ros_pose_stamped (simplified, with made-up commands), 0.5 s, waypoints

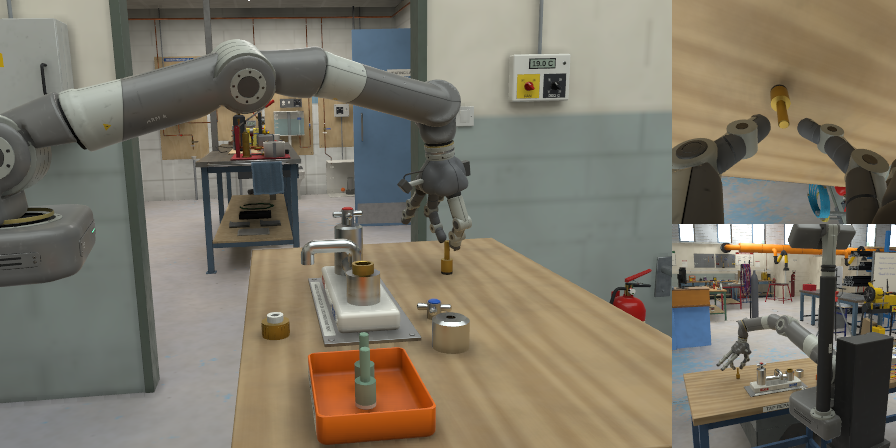R 864 95 83, 17 13 -98, -12 99 11, 27, tips 0 -26 176, 30 124 157, 0 24 178, -30 125 157. Camera 304 -1018 349, 27 95 -19, 96 -28 -3
pose: {position: {x: 0.8638, y: 0.0955, z: 0.0831}, orientation: {x: -0.055, y: 0.993, z: 0.060, w: 0.088}}
gripper: {position: 0.0273}
thumb: {thumb_x: 0.0000, thumb_y: -0.0263, thumb_z: 0.1758}
index: {index_x: 0.0303, index_y: 0.1244, index_z: 0.1571}
middle: {middle_x: 0.0000, middle_y: 0.0243, middle_z: 0.1776}
ring: {ring_x: -0.0303, ring_y: 0.1246, ring_z: 0.1570}

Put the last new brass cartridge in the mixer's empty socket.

pose: {position: {x: 0.8635, y: 0.0953, z: 0.0613}, orientation: {x: -0.055, y: 0.993, z: 0.059, w: 0.087}}
gripper: {position: 0.0281}
thumb: {thumb_x: 0.0000, thumb_y: -0.0271, thumb_z: 0.1757}
index: {index_x: 0.0303, index_y: 0.1246, index_z: 0.1568}
middle: {middle_x: 0.0000, middle_y: 0.0241, middle_z: 0.1775}
ring: {ring_x: -0.0303, ring_y: 0.1248, ring_z: 0.1574}
